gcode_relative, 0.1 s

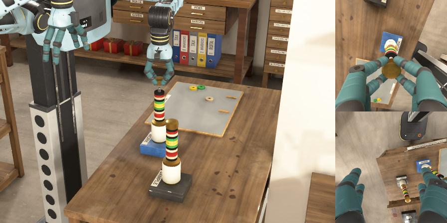R 344 -380 452, 0 0 -100, 0 100 0, 112, tips 19 -66 131, 19 66 131, -19 66 131, -19 -66 131. L 468 -74 276, -1 0 -100, -90 -44 1, 9, tips 20 12 129, 19 -13 129, -19 -12 130, -19 15 130. Base. Camera 1265 -1345 953, -45 76 -47, 85 52 1

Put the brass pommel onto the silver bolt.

T2 G91 G1 X0.4 Y-0.9 Z-1.5 A0.0 B0.0 C0.0 S0.0
